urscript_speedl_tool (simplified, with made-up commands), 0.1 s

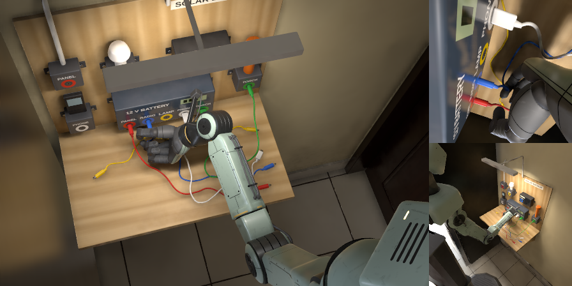R -117 1405 672, -98 20 7, 20 98 -3, 10, tips 22 36 129, 24 77 131, 8 53 90, -13 49 79. Base. Camera 2405, 6 90 43, 100 -7 0

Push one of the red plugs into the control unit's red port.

speedl(in_tool([-0.020, -0.002, -0.012, 0.00, 0.00, 0.00]), a=5)
rq_move(232)
set_thumb([0.000, 0.000, 0.000])
set_index([0.000, 0.000, 0.000])
set_middle([0.000, 0.000, 0.000])
set_ring([0.000, 0.000, 0.000])
set_base([0.000, 0.000, 0.00])
